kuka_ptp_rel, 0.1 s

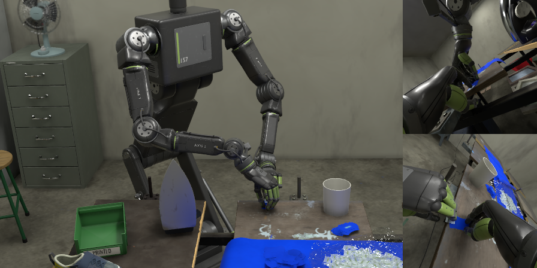R joints 31 17 -54 75 21 -47 14, 519 -53 15, 6 -6 -100, 84 54 2, 5, tips 15 37 124, 21 57 125, 4 56 125, -13 57 122, -28 59 109. L joints 27 19 -84 57 -116 -40 163, 476 -7 -2, 59 -48 -65, -51 41 -76, 18, tips 15 -21 124, 15 -66 126, 6 -43 74, -10 -40 66, -21 -39 60. Torso joints 463. Camera 1731 -1233 943, -74 56 -37, 62 78 -6

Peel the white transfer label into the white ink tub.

R: GRIP(8.7)
L: PTP_REL {A1 -0.02, A2 0.07, A3 -0.12, A4 -0.02, A5 -0.20, A6 -0.55, A7 0.34}
L: GRIP(15.5)
L: SET_index({index_x 0.5, index_y 2.2, index_z -0.2})
